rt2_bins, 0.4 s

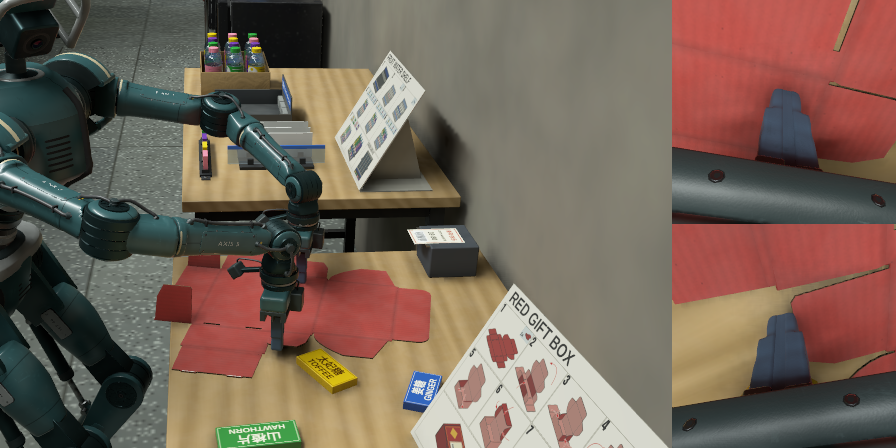R 579 -187 808, 0 -2 -100, -1 100 -2, 0. L 574 107 795, 0 0 -100, -2 100 0, 0. Base. Camera 842 -1582 1682, -11 91 -41, 99 13 4

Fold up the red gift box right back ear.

0 128 146 155 128 128 128 254 128 128 128 128 128 128 255 128 128 128
